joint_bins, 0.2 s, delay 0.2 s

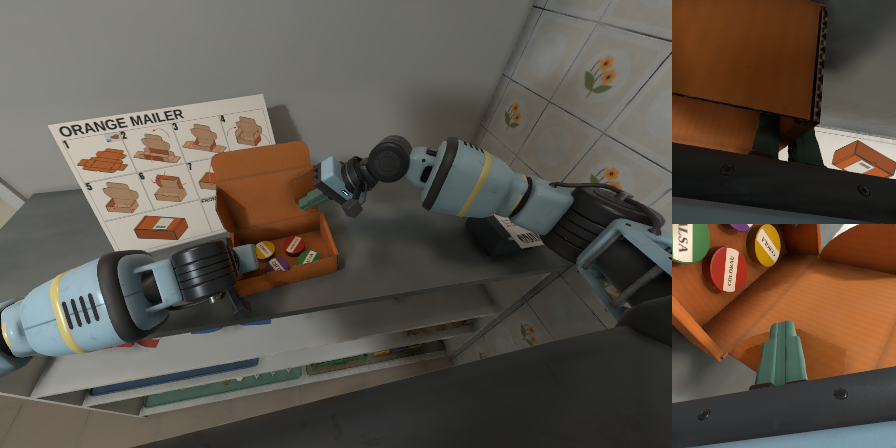R joints 89 36 -73 95 91 -45 53, 569 -33 124, 26 75 -61, -4 64 76, 0. L joints 83 36 -83 118 -153 88 -95, 516 136 37, 63 5 -77, -8 100 0, 9. Torso joints 454. Base. Head -12 48. Camera 162 -15 507, 65 -14 -75, -21 -98 0

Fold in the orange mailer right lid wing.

131 138 131 123 151 115 96 36 128 128 128 128 128 128 128 0 128 128 128 128 128 128
